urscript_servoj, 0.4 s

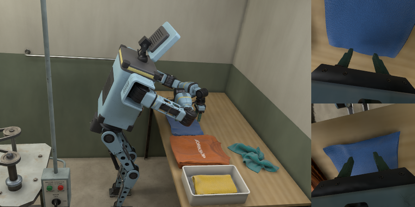R joints 86 14 -86 108 68 -95 90, 368 4 876, 0 0 -100, -3 100 0, 59. L joints 83 3 -66 67 56 -97 56, 542 -2 876, 1 -1 -100, -1 100 -1, 59. Torso joints 460. Base. Camera -202 -1791 1981, 19 86 -47, 98 -16 11
servoj([1.5046, 0.2482, -1.5000, 1.8764, 1.1784, -1.6518, 1.5628]) # right
rq_move(119) # right
servoj([1.4418, 0.0462, -1.1489, 1.1685, 0.9709, -1.6969, 0.9826]) # left
rq_move(118) # left
set_torso([0.460])
set_base([0.000, 0.000, 0.0000])

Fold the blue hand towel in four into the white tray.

servoj([1.4935, 0.2521, -1.5098, 1.8725, 1.1632, -1.6426, 1.5560]) # right
servoj([1.4305, 0.0495, -1.1536, 1.1669, 0.9633, -1.6830, 0.9770]) # left
set_base([0.000, 0.000, 0.0002])
